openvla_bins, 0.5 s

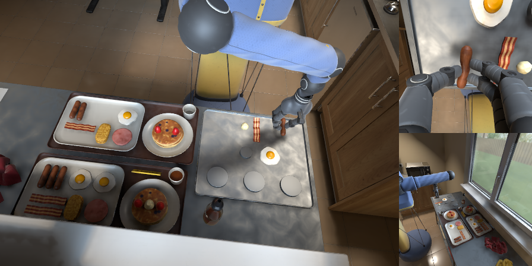R 354 -36 1061, -8 50 86, -99 -13 -2, 10, tips 0 -17 176, 15 16 177, -15 14 177. Base. Camera 938, 7 -50 -86

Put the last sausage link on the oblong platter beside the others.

122 118 112 128 126 129 10 128 128 128 128 128 128 128 128 128 128 128 128
